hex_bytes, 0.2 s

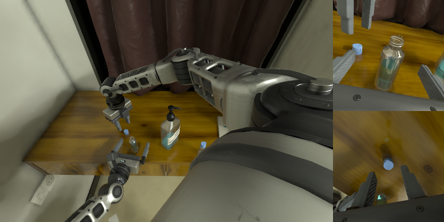R -200 508 419, 0 100 0, 56 0 83, 43. L -142 538 333, 17 17 97, 98 0 -17, 110. Base. Head -48 45. Camera 1337, 0 71 71, 100 0 0

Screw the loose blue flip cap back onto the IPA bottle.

7FA7FE8CC8008008009C7800800800800800800000800800800800800
